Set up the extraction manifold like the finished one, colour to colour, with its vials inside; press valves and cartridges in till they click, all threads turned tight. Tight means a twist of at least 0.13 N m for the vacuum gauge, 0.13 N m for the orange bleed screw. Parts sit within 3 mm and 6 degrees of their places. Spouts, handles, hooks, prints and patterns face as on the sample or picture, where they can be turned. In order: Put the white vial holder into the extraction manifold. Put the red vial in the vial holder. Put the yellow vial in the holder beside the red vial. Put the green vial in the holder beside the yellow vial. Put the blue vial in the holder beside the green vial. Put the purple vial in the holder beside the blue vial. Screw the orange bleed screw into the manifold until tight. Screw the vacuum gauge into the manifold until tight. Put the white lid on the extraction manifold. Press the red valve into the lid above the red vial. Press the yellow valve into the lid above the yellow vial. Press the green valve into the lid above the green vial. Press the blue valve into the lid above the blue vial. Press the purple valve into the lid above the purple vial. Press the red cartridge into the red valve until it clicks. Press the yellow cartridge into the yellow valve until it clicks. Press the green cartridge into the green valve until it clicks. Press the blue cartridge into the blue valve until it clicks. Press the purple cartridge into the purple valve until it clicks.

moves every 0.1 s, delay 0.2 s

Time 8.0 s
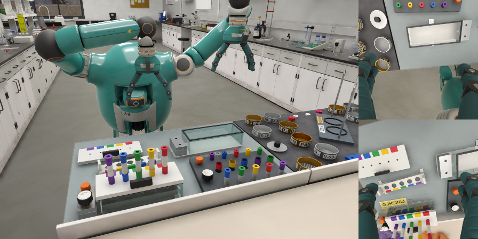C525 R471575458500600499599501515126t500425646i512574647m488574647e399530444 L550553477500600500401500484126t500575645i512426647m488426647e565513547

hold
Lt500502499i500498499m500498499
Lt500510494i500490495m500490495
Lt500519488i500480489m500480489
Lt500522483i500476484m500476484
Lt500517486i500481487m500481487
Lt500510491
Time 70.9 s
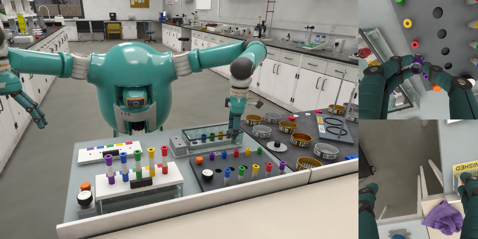C525 R384575398500600499599500515126t500425646i512574647m488574647e341541454 L546604442501600504484504401010t500513645i512486646m488487647e576540508

L450500531501505501500
L458516525501504500500
L469530519501503500500
L483529510
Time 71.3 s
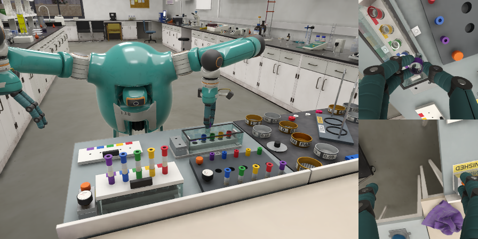C525 R384575398500600499599500515126t500425646i512574647m488574647e340541455 L524601456501600504476504403010t500513645i512486646m488487647e575537507

L494521504500500501500
L499511501
L500504500
hold
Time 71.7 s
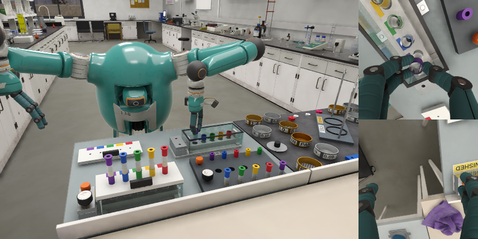C525 R384575398500600499599500515126t500425646i512574647m488574647e340541454 L515612461501600505473505404010t500513645i512486646m488487647e574540502

hold
L500502499
L500505499501500499500
L500507499
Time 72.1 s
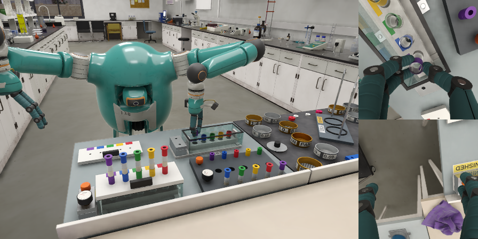C525 R384575398500600499599500515126t500425646i512574647m488574647e340541455 L515613461501600505473505404010t500513645i512486646m488487647e574541502

L500508499
L500509500
L500509500
L500508500
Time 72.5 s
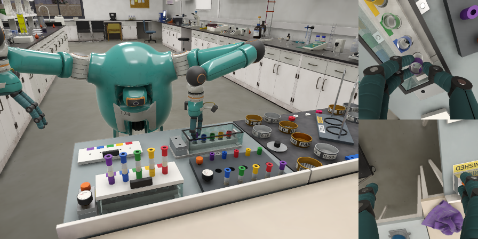C525 R384575398500600499599500515126t500425646i512574647m488574647e340541455 L515616461502600506473506404010t500513645i512486646m488487647e573542500

L500506500
hold
hold
hold
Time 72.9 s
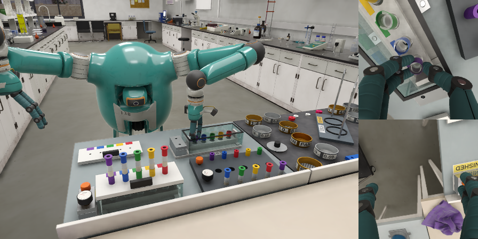C525 R384575398500600499599500515126t500425646i512574647m488574647e340541455 L515619461502600506473506404010t500513645i512486646m488487647e573543499

Lt500495498i500504498m500505498
Lt500501500i500501500m500501500
L500498500t500501500i500498500m500498500
L500496500t500502500i500497500m500497500
L500489500t500503500i500496500m500496500
